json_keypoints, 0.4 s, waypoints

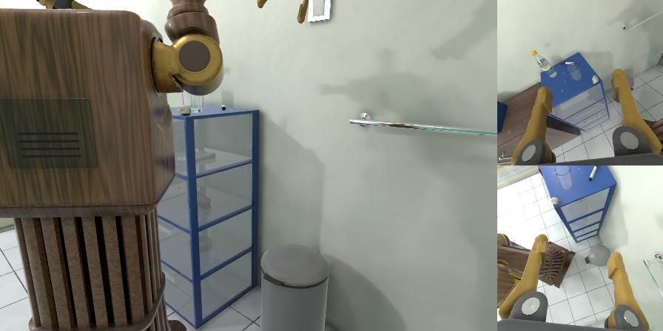R 228 -439 1176, 56 34 -76, 21 -94 -26, 100. L 369 71 1169, 48 -80 -36, -87 -48 -9, 100. Camera -634 -311 994, 96 -5 -26, -5 -100 0
{"right": {"points": [161.1, -478.9, 1266.6, 215.3, -382.1, 1191.2, 240.9, -495.1, 1159.9]}, "left": {"points": [311.7, 166.5, 1212.7, 317.0, 41.6, 1164.1, 421.5, 99.7, 1174.3]}}

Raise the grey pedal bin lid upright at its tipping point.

{"right": {"points": [161.3, -479.6, 1216.8, 215.6, -382.7, 1141.6, 241.3, -495.6, 1110.3]}, "left": {"points": [311.8, 166.5, 1162.1, 317.3, 41.6, 1113.4, 421.8, 99.8, 1123.8]}}
